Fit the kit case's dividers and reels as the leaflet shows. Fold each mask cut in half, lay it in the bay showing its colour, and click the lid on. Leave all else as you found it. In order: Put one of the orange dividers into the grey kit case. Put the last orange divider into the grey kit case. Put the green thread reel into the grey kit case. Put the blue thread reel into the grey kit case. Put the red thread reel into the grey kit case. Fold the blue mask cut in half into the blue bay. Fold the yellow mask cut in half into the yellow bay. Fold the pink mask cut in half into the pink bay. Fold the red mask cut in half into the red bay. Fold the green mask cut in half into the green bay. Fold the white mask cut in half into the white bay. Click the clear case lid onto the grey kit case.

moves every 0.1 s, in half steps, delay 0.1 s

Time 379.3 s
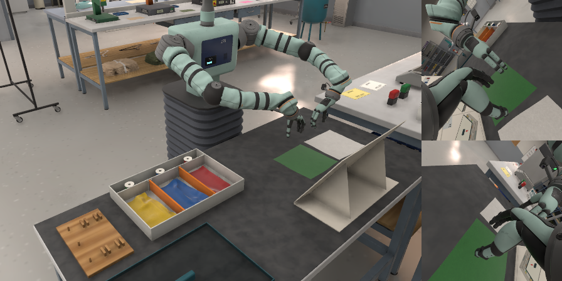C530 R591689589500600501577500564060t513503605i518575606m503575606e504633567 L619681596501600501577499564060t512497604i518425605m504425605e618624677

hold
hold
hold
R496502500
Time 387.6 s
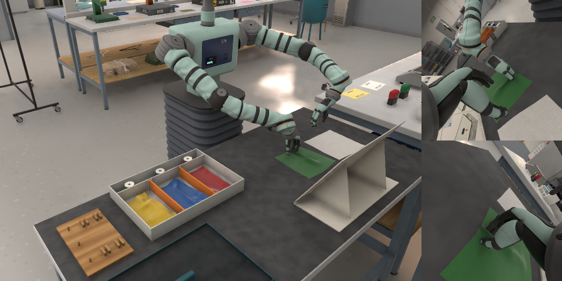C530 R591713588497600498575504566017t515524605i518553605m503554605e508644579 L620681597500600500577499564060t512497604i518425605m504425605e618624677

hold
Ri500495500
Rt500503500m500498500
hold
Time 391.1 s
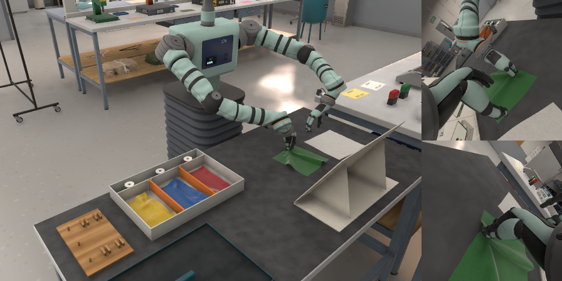C530 R587711593499600500576501565000t512541604i520538604m504545607e502646574 L613687594500600500577500564060t512497604i518425605m504425605e616628676

R475498526 L473514492
R475496526 L475516491500498500500
R475498526 L475516491
R477498525 L476514493
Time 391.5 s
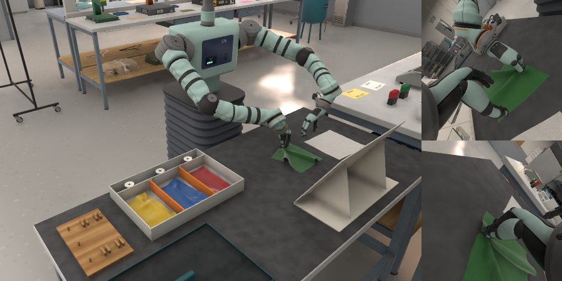C530 R582711598499600500576500565000t512541604i520538604m504545607e497647571 L609691592500600500577500564060t512497604i518425605m504425605e615630674

R477498525 L476514493
R475496526 L475516491
R475496526 L475516491
R477498525e490500493 L476514493500498500500
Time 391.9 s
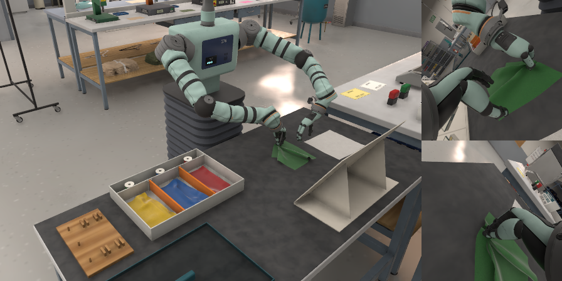C530 R578711604499600500576500565000t512541604i519538604m504545607e494648569 L604695590500600500577500564060t512497604i518425605m504425605e613633672

R477498525e492500492 L476516493
R477498525e490502495 L475516491
R478498527 L477514491
R478496527 L475514491
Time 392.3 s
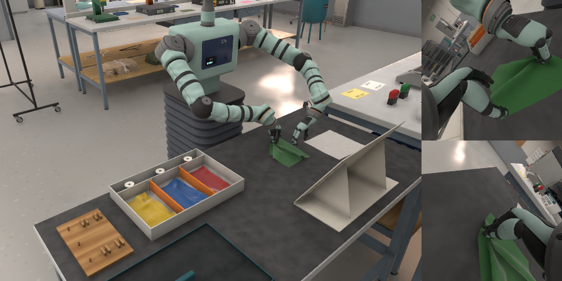C530 R573712609500600500576500565000t512541604i519538604m504545607e491648567 L599700588500600500576500565060t512497604i518425605m504425605e611636670

R475498526 L476516493500498500500
R477498523 L478514493
R487498515 L486506495
hold
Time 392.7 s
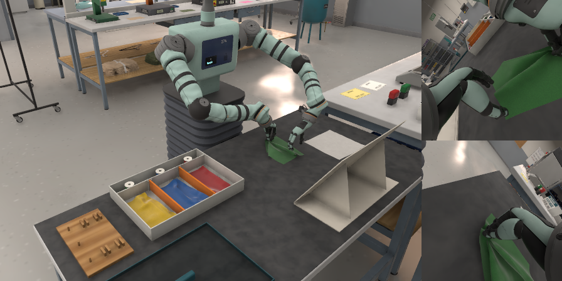C530 R568712615499600500576500565000t512541604i519538604m504545607e489650567 L594704586500600500576500566060t512497604i518425605m504425605e609638668

R498496502 L498498502
hold
hold
hold
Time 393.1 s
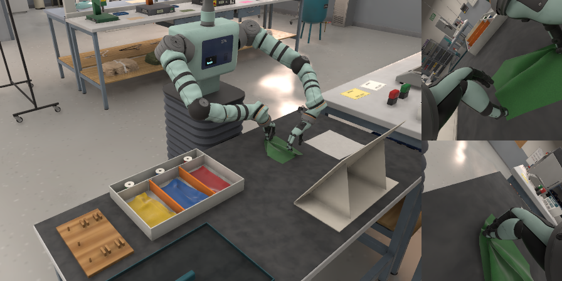C530 R568712615499600500576500565000t512541604i519538604m504545607e489650567 L594704586500600500576500566060t512497604i518425605m504425605e609638668

R498498500
hold
R498498502
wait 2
L502496504500500498500
R498498500 L509498509502500496500
L513500515504502496500
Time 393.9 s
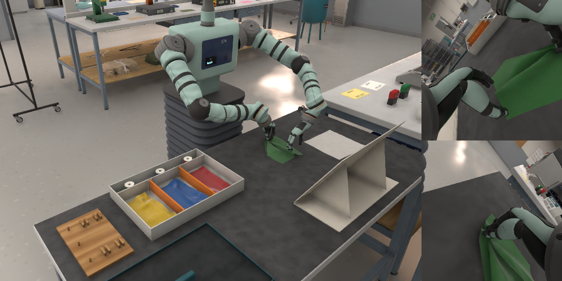C530 R568712615499600500576500565000t512541604i519538604m504545607e489650567 L594704586500600500576500566060t512497604i518425605m504425605e609638668

L517502517506502494500
L523502523506502492500e508486502
L528502526508502492500
L528506526508502492500
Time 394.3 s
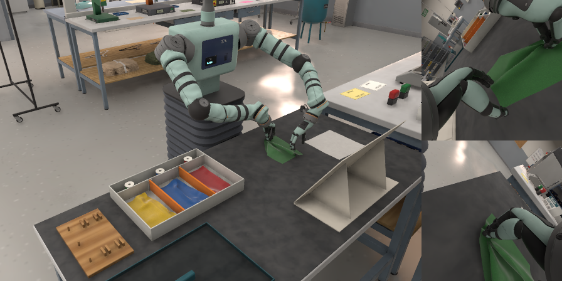C530 R568712615499600500576500565000t512541604i519538604m504545607e489650567 L599705590505600504576494564060t512497604i518425605m504425605e611636670

L523512523508502492500
L515514515506502494500
L506516508
L502516504
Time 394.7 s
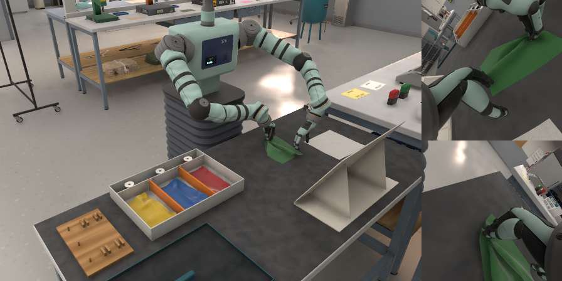C530 R568712615499600500576500565000t512541604i519538604m504545607e489650567 L604708595511599509577486563060t512497604i518425605m504425605e611636671

L498512502
hold
hold
hold
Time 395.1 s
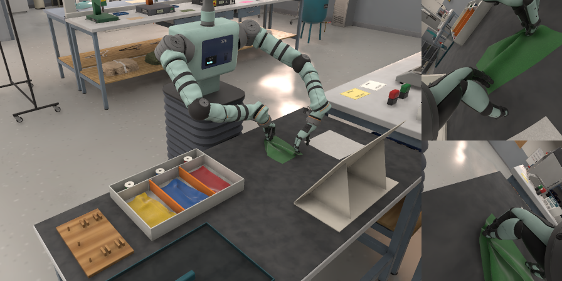C530 R568712615499600500576500565000t512541604i519538604m504545607e489650567 L605711595511599509577486563060t512497604i518425605m504425605e610637670

L498498500
L498500502
L498500502
L500500502
L498502502
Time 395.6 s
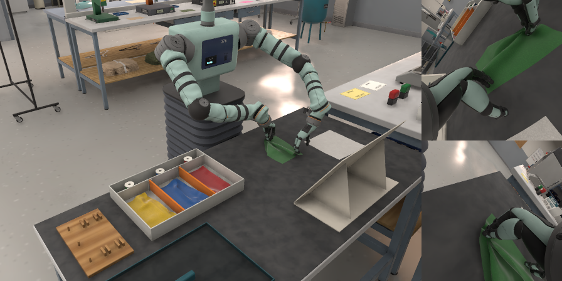C530 R568712615499600500576500565000t512541604i519538604m504545607e489650567 L605712595511599509577486563060t512497604i518425605m504425605e610638670

L498502500
L498502502
L498504502i500499500m500499501
L498502502
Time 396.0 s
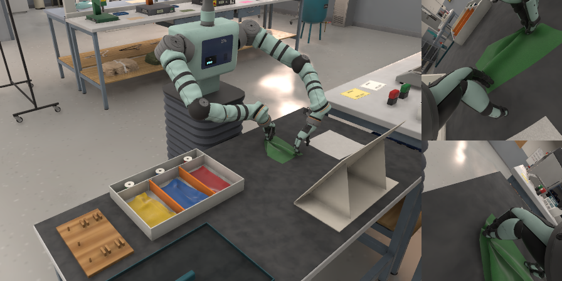C530 R568712615499600500576500565000t512541604i519538604m504545607e489650567 L605712595510599508577487563059t512497604i518426605m504425605e610638670

Li500498500
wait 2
L500502504
L502502506
L505502510m500498501
L507502514
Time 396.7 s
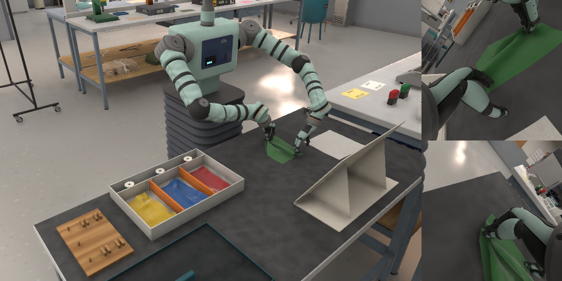C530 R568712615499600500576500565000t512541604i519538604m504545607e489650567 L605712595510599508577487563060t512497604i518424605m504424605e610638671

L511504515m500501501
L513504517i500501500m500504501
L513504521m500507501
L513504521m501510501
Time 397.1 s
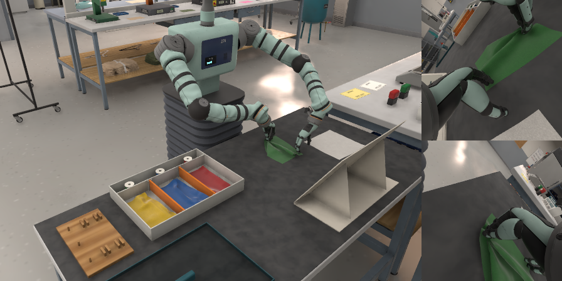C530 R568712615499600500576500565000t512541604i519538604m504545607e489650567 L607712597510599508577487563064t512497604i518424605m503416605e611638673

L515504519m501512500
L515504519m501513500
L515504519m501513500
L513502519m501510500
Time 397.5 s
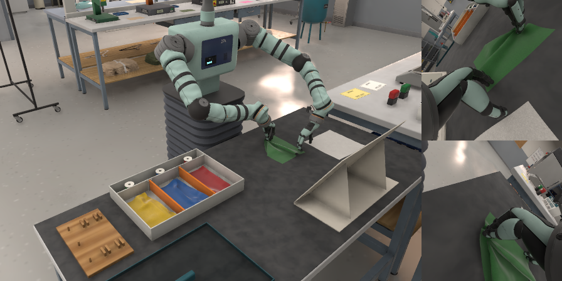C530 R568712615499600500576500565000t512541604i519538604m504545607e489650567 L610712601510599508577487563061t512497604i518425605m503422605e612638676

L513502519
L513502519
L511502517
L509502513m500501500
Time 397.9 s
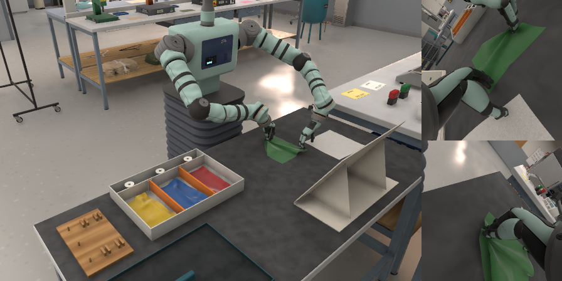C530 R568712615499600500576500565000t512541604i519538604m504545607e489650567 L613712604510599508577487563059t512497604i517422605m504430605e613638678

L507500512m500495500
L505500510i501506501m499494500
Li501507501
Li500507501m500495500
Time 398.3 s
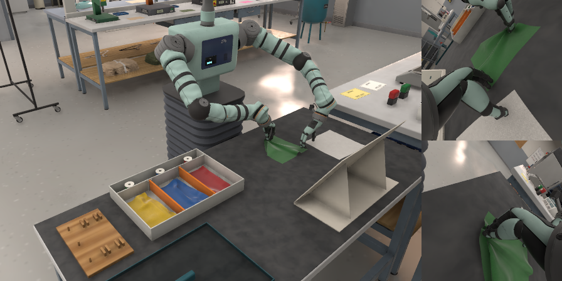C530 R568712615499600500576500565000t512541604i519538604m504545607e489650567 L614712606510599508577487563060t512497604i518421605m504428605e613638680

Li500507501m500495500
Li500507501
Li500508501
hold
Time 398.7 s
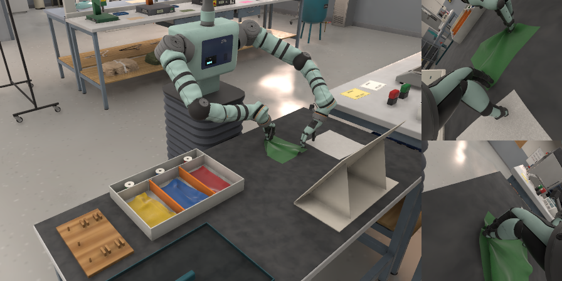C530 R568712615499600500576500565000t512541604i519538604m504545607e489650567 L614712606510599508577487563061t512497604i518423605m503425605e613638680

L502502506
L504502508
L507502512i500507500
L509502515i500507500m500500501
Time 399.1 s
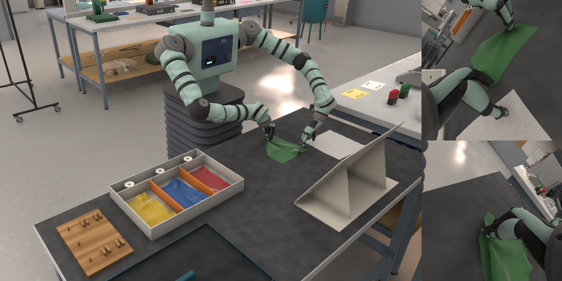C530 R568712615499600500576500565000t512541604i519538604m504545607e489650567 L615712607510599508577487563061t512497604i518426606m503422605e614638680

L511502515i500504500m500502501
L511502515i500497500m501505501
L509504513i500494500m501508501
L505504512502500498500m501510501
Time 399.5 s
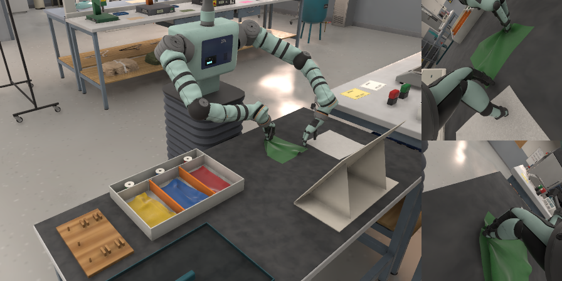C530 R568712615499600500576500565000t512541604i519538604m504545607e489650567 L617712609510599508577487563061t512497604i518429606m503417605e614637682

Lm501511501
L502504506m501512500
Lm501512500
Lm500512500
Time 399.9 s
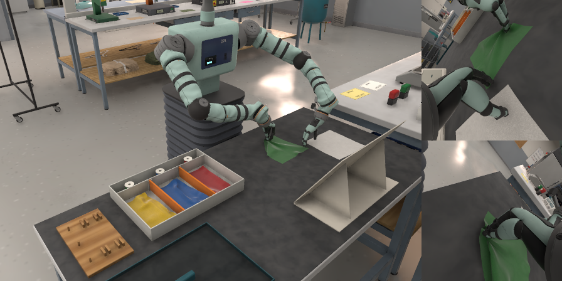C530 R568712615499600500576500565000t512541604i519538604m504545607e489650567 L617712609510599508577487563061t512497604i518425606m504421605e614637683

Lm500510500
hold
hold
Lm500497500
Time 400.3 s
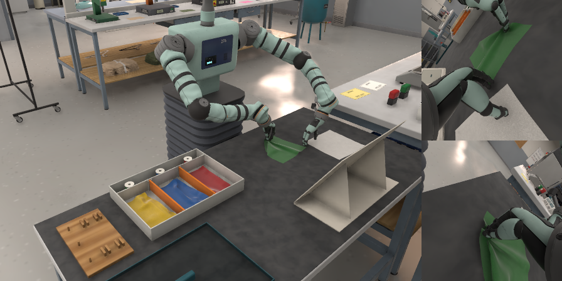C530 R568712615499600500576500565000t512541604i519538604m504545607e489650567 L618712610510599508577487563057t512497604i518424605m504431605e614637683

L498498502i500501500m500493500
L498492502
L496482500i500502500
L494474498i500501500
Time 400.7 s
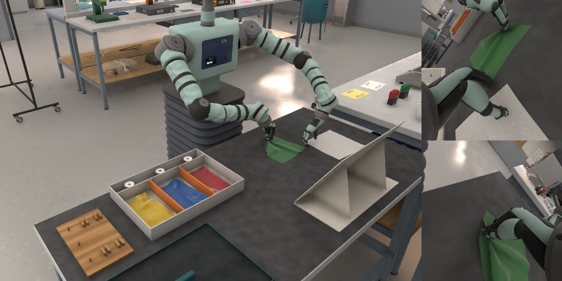C530 R568712615499600500576500565000t512541604i519538604m504545607e489650567 L618711610511599509577486563059t512497604i518424605m504426605e614637683

L485474491500500500500
L475478481498500504500
L468484474496500506500
L466488470496500506500e495500478
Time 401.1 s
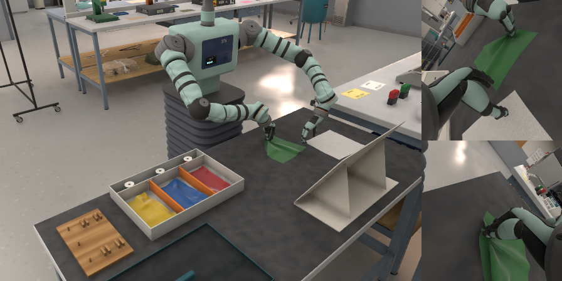C530 R568712615499600500576500565000t512541604i519538604m504545607e489650567 L614707607509599508577488563059t512497604i518425605m504425605e615635683

L468490472496500504500e495498478
L472490476496500504500
L477492481
L481494487498500502500
